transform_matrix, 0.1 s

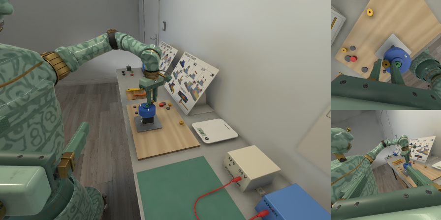R 394 -152 1156, -20 98 -8, 97 18 -13, 110. L 495 309 957, 0 0 -100, -61 -79 0, 25. Camera 599 -321 1322, -5 83 -55, 100 9 5
right matrix: 0.109 0.975 -0.195 0.394 0.098 0.185 0.978 -0.152 0.989 -0.126 -0.075 1.156; gripper: 0.110
left matrix: 0.789 -0.615 0.003 0.495 -0.615 -0.789 -0.001 0.309 0.003 -0.002 -1.000 0.957; gripper: 0.025

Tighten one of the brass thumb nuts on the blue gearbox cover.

right matrix: 0.109 0.975 -0.195 0.394 0.098 0.185 0.978 -0.153 0.989 -0.125 -0.075 1.156
left matrix: 0.984 -0.177 0.002 0.496 -0.177 -0.984 0.001 0.309 0.001 -0.001 -1.000 0.957
